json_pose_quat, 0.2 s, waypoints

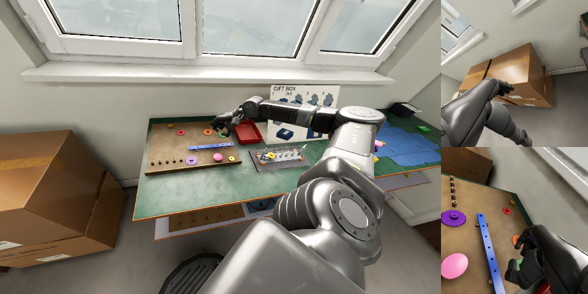R 465 -478 75, 4 5 -100, 98 21 5, 12, tips 18 28 106, 18 66 108, 7 44 74, -10 40 66, -22 39 60. L 451 241 248, 0 0 -100, -100 0 0, 96, tips 15 12 123, 21 -106 124, 4 -106 125, -13 -107 122, -28 -104 102. Base. Head -46 41. Camera 123 -61 557, 42 -54 -73, -71 -70 10
{"right": {"position": [0.465, -0.478, 0.075], "rotation": [0.001, 0.629, 0.777, 0.034], "gripper": 0.012, "thumb": [0.018, 0.028, 0.106], "index": [0.018, 0.066, 0.108], "middle": [0.007, 0.044, 0.074], "ring": [-0.010, 0.040, 0.066], "little": [-0.022, 0.039, 0.060]}, "left": {"position": [0.451, 0.241, 0.248], "rotation": [0.000, -0.707, 0.707, 0.001], "gripper": 0.096, "thumb": [0.015, 0.012, 0.123], "index": [0.021, -0.106, 0.124], "middle": [0.004, -0.106, 0.125], "ring": [-0.013, -0.107, 0.122], "little": [-0.028, -0.104, 0.102]}, "base": [0.000, 0.000, 0.000], "head": [-0.798, 0.721]}

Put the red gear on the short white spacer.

{"right": {"position": [0.517, -0.453, 0.068], "rotation": [0.005, 0.629, 0.777, 0.038], "little": [-0.021, 0.039, 0.060]}, "left": {"position": [0.452, 0.241, 0.248], "rotation": [0.000, -0.707, 0.707, 0.000]}}
